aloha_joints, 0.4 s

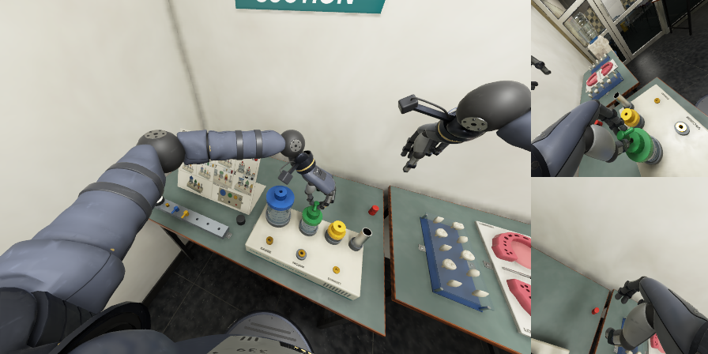R joints 112 60 -102 110 68 -80 72, 561 -299 1151, 0 0 -100, 94 -34 0, 52, tips 15 13 124, 24 80 126, 7 80 125, -10 40 66, -21 39 60. L joints 83 17 -94 84 111 -53 -44, 483 -85 998, -2 -4 -100, 21 98 -4, 11, tips 15 -33 125, 23 -58 126, 6 -59 126, -10 -42 58, -22 -41 53. Torso joints 760. Base. Camera 129 15 1472, 67 13 -73, 19 -98 0
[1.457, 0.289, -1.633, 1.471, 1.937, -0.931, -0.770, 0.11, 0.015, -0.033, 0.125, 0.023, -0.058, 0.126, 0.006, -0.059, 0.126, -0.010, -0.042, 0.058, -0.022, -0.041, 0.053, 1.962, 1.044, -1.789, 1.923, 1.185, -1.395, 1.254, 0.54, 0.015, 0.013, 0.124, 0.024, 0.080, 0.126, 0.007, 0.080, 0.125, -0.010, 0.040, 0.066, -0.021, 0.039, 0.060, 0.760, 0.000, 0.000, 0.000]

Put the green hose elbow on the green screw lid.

[1.439, 0.287, -1.637, 1.466, 1.925, -0.921, -0.777, 0.00, 0.015, -0.042, 0.123, 0.023, -0.055, 0.124, 0.006, -0.053, 0.124, -0.011, -0.042, 0.058, -0.021, -0.041, 0.053, 1.962, 1.044, -1.789, 1.923, 1.185, -1.395, 1.254, 0.54, 0.014, 0.014, 0.125, 0.024, 0.080, 0.126, 0.007, 0.080, 0.125, -0.010, 0.041, 0.066, -0.021, 0.039, 0.059, 0.760, 0.000, 0.000, 0.000]
